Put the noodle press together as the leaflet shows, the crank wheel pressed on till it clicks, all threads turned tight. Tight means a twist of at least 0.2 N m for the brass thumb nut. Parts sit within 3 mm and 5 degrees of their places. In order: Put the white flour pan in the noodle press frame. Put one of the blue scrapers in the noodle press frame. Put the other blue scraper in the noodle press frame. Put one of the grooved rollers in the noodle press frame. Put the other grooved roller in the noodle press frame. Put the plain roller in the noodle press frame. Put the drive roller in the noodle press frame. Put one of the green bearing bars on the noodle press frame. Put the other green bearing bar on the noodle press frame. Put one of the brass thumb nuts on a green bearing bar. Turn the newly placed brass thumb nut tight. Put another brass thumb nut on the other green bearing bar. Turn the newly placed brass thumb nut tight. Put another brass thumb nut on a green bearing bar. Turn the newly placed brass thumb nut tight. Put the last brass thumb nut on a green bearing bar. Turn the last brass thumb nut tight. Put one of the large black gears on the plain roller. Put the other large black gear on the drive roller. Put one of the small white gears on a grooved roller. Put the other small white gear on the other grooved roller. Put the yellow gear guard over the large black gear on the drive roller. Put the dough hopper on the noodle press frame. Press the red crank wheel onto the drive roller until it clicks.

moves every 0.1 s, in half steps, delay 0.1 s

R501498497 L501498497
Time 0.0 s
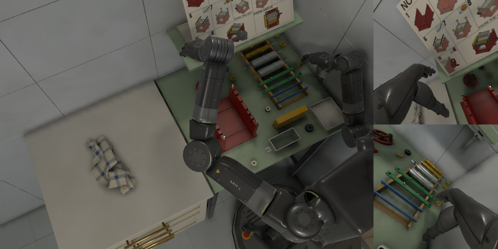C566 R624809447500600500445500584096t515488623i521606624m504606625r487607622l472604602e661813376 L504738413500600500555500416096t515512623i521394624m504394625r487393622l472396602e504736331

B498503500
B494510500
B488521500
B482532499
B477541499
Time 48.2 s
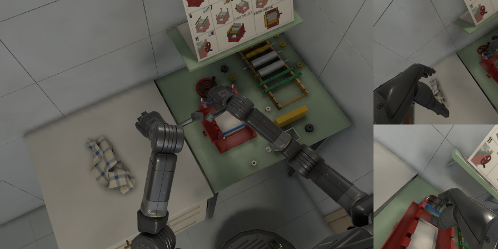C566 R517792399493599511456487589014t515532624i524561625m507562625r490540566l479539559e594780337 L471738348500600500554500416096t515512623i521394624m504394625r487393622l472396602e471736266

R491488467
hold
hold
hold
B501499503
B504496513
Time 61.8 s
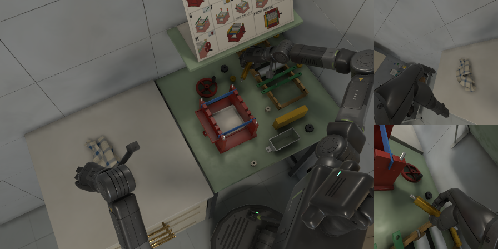C566 R558813459496598518406490534018t515531624i523564625m506563624r490543556l478542551e641736403 L431738311500600500589500455096t515512623i521394624m504394625r487393622l472396602e473737240

R485480422495448487500
R492480425495448487500
R498478427495450487500
R501476430495452487500
R505476435495454487500
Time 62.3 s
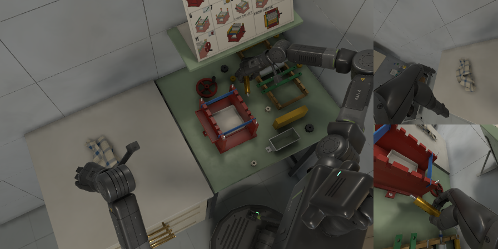C566 R554810440501599513400503490018t515531624i523564625m506563624r490543556l478542551e641736402 L431738311500600500589500455096t515512623i521394624m504394625r487393622l472396602e473737240

R509474438495454489500
R513474438495456489500e503506501
R519472436495454489500
R522470432495452487500
R522466434495450487500
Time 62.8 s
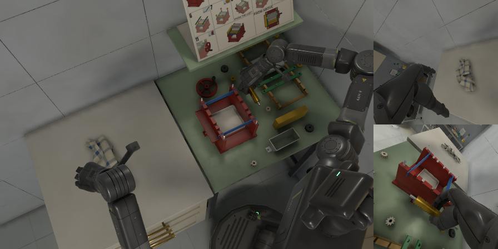C566 R557804424507599511413511453018t515531624i523564625m506563624r490543556l478542551e641736402 L431738311500600500589500455096t515512623i521394624m504394625r487393622l472396602e473737240

R518470438497452488500
R511474443500454489500
R506478448501456491500
R500480452501456491500
R495482452503456492500
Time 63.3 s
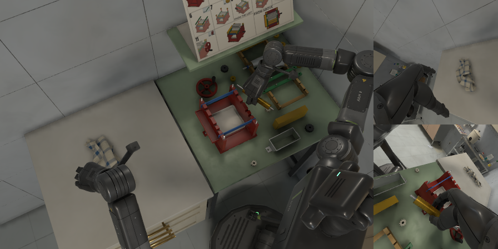C566 R561797409512598513443518420018t515531624i523564625m506563624r490543556l478542551e639738404 L431738311500600500589500455096t515512623i521394624m504394625r487393622l472396602e473737240

R487482453506454493500
R480486456507452495500e458522518
R470490460507450497500t501530488e446522521
R459494465509448501500
R450498469510448502500
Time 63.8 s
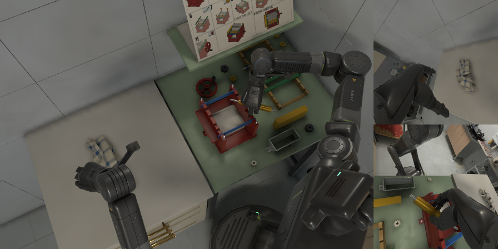C566 R557795400509597522476524406018t515531624i523564625m506563624r490543556l478542551e630742407 L431737311500600500589500455096t515512623i521394624m504394625r487393622l472396602e473736240

R445500471508448503500
R445504477509450505500
R448504480508452508500
R456506484508454508500
R465506484507460506500
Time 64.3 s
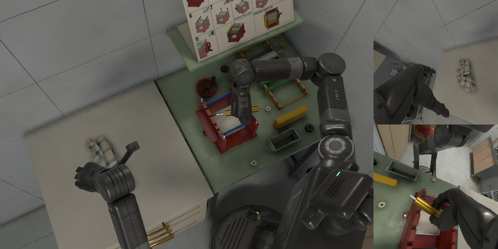C566 R543796395494595530517531406018t514531624i523564625m506564624r490543556l478542551e613749410 L431738311500600500589500455096t515512623i521394624m504394625r487393622l472396602e473737240

R473506487504466505500
R481506491504474505500t502529488
R487506495502480506500
R493504494502486504500
R497500497501490502500
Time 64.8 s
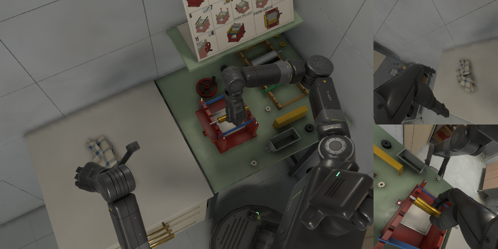C566 R536798393482593530540535416018t514531624i523564625m506564624r490543556l478542551e606752410 L431738311500600500589500455096t515512623i521394624m504394625r487393622l472396602e473737240

hold
hold
hold
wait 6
R501498497500502500500
R501498497501504502500
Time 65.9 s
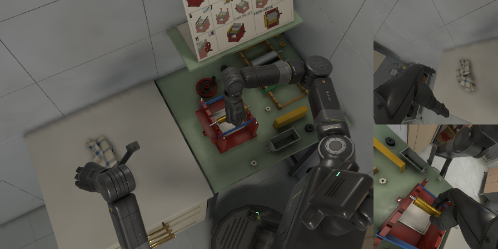C566 R535798393480593530544536418018t514531624i523564625m506564624r490543556l478542551e605753410 L431738311500600500589500455096t515512623i521394624m504394625r487393622l472396602e473737240

R501504497
R500508496
R500512496
R501512497
R501512497
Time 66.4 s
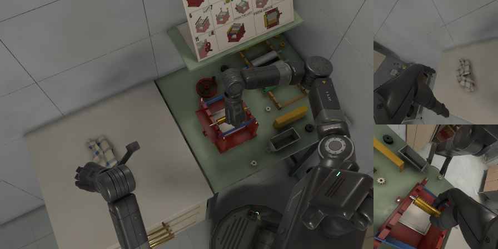C566 R535801393480593530542536417018t514531624i523564625m506564624r490543556l478542551e605753410 L431738311500600500589500455096t515512623i521394624m504394625r487393622l472396602e473737240

R501512497
R501512497
R503512497
R503508497
hold
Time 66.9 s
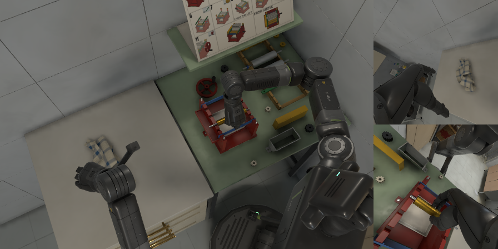C566 R535804393479593530542536417018t514530624i523563625m505563624r490543556l478542551e606754410 L431738311500600500589500455096t515512623i521394624m504394625r487393622l472396602e473737240

hold
hold
hold
Rt501515496i499493498m500494498
Rt499500500i500499500m500499500
Rt500499500i500501500m500501500
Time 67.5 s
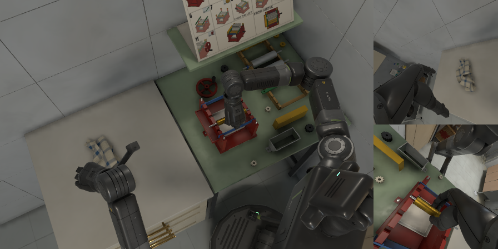C566 R535804393479593529542535416018t514530624i523563625m505563624r490543556l478542551e606754410 L431738311500600500589500455096t515512623i521394624m504394625r487393622l472396602e473737240

Rt500500499i500502500m500503500
Rt500500499i500503500m500504500
Rt499500499i500503500m500506500
R502504495t499496500i500504500m500509501r500498503l500499503
Rt500497500m501512502r500497504
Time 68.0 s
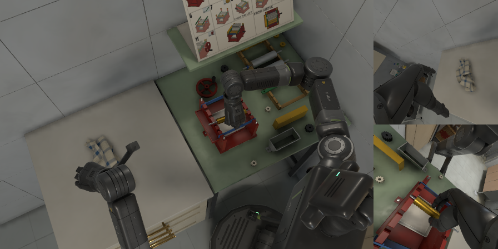C566 R535804393480593529542535416024t515526624i523567625m505562623r490543556l478542551e606754410 L431738311500600500589500455096t515512623i521394624m504394625r487393622l472396602e473737240

Ri501502500m501514502r500498507l501498506
Rt501500500m501515503
Rm501516503r500500504l500500503
Rm501517503r500500502l500500502
Rm502518503r500500502l500500502
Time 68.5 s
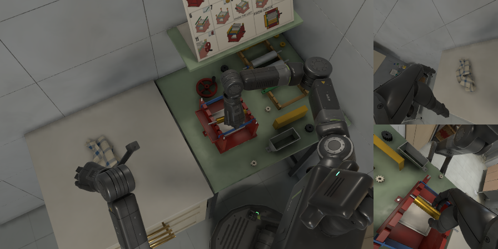C566 R535804394479593530541536416029t515523624i524570625m506565624r490540564l478540557e606754410 L431738311500600500589500455096t515512623i521394624m504394625r487393622l472396602e473737240

Rm502518503
Rm502519503r500500501
R507504491501498497500m501519502
R505502491492498492500m501519502
R505498491482498488500m501519502
R501492493474498485500m501518502
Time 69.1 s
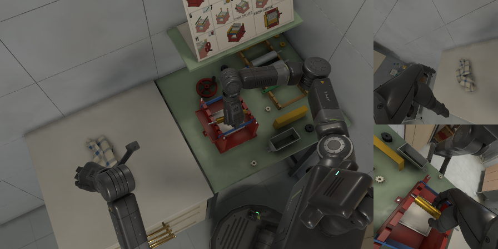C566 R535804394482595526542531415031t515523624i524570625m507570625r490540566l478539559e605755410 L431738311500600500589500455096t515512623i521394624m504394625r487393622l472396602e473737240

R500490496472498484500
R498490496472500484500
R498490496475500487500m500509500
R501494493485500491500m500504500
R505498491m499498500
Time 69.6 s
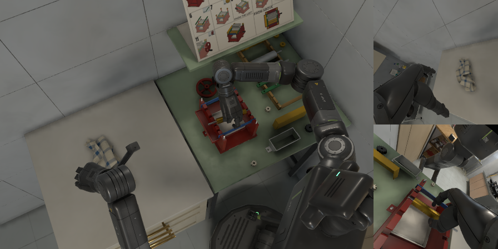C566 R535802393494600503544506410039t515523624i524570625m507585627r490540566l478539559e599757409 L431738311500600500589500455096t515512623i521394624m504394625r487393622l472396602e473737240

R506500489m499489499
R506500489t500501500m499488499
Rm500489499
R502498495
hold
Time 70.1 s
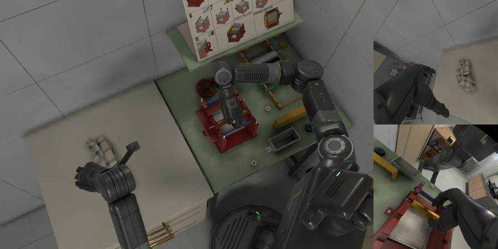C566 R536803392495600503544505410032t515524624i524570625m506571625r490540566l478539559e599757409 L431738311500600500589500455096t515512623i521394624m504394625r487393622l472396602e473737240

hold
hold
hold
hold
hold
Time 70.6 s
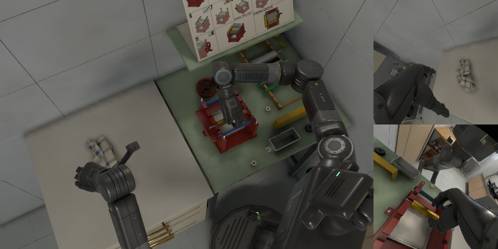C566 R536803392495600503544505410031t515524624i524570625m506570625r490540566l478539559e599757409 L431738311500600500589500455096t515512623i521394624m504394625r487393622l472396602e473737240

hold
hold
hold
hold
hold
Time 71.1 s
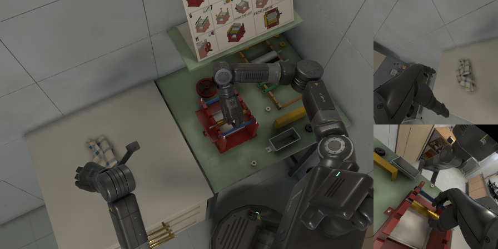C566 R536803392495600503544505410031t515524624i524570625m506570625r490540566l478539559e599757409 L431738311500600500589500455096t515512623i521394624m504394625r487393622l472396602e473737240

hold
hold
R501474497
R502454499499506503500
R505456507496526506500e528478505
R508476514490548508500e554478505
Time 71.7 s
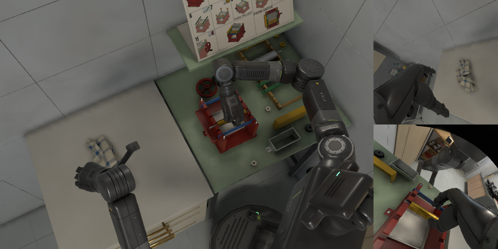C566 R536797392494600502542505409031t515524624i524570625m506570625r490540566l478539559e599756409 L431738311500600500589500455096t515512623i521394624m504394625r487393622l472396602e473737240

R510490518489560511500
R510494518490562513500
R507494517495562513500
R504494516496564512500
R502494514498564512500
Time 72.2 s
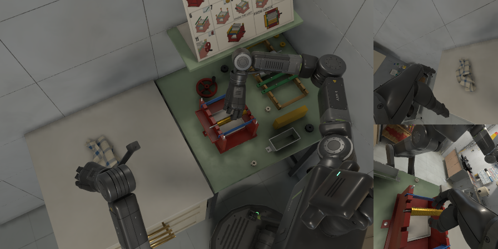C566 R537795397485599501492499400031t515524624i524570625m506570625r490540566l478539559e616751410 L432738311500600500589500455096t515512623i521394624m504394625r487393622l472396602e473737240

R502494514500564511500
R500494515502564510500
R500494515504564509500
R498492516506564508500
R496492517507564506500
